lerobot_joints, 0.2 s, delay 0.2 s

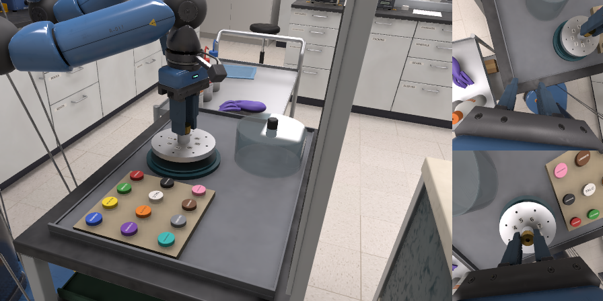R joints -15 13 95 0 -108 -133, 496 -101 93, 0 0 -100, -53 -85 0, 26. L joints -6 -3 124 11 -104 152, 449 134 158, 27 -22 -94, -62 -78 0, 40. Torso joints 833. Base. Camera 591 -760 417, -1 87 -50, 100 5 6
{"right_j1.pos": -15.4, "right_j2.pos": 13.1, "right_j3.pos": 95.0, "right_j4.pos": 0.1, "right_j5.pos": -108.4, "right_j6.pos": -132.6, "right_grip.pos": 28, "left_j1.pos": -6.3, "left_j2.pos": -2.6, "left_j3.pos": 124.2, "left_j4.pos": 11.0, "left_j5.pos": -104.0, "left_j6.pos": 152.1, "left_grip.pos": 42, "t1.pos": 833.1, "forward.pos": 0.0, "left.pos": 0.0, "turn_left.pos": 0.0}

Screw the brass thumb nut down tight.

{"right_j1.pos": -15.3, "right_j2.pos": 13.1, "right_j3.pos": 94.9, "right_j4.pos": 0.2, "right_j5.pos": -108.2, "right_j6.pos": -96.1, "right_grip.pos": 18, "left_j1.pos": -6.3, "left_j2.pos": -2.6, "left_j3.pos": 124.1, "left_j4.pos": 11.0, "left_j5.pos": -104.0, "left_j6.pos": 152.1, "left_grip.pos": 42, "t1.pos": 833.1, "forward.pos": -0.1, "left.pos": -0.1, "turn_left.pos": 0.0}
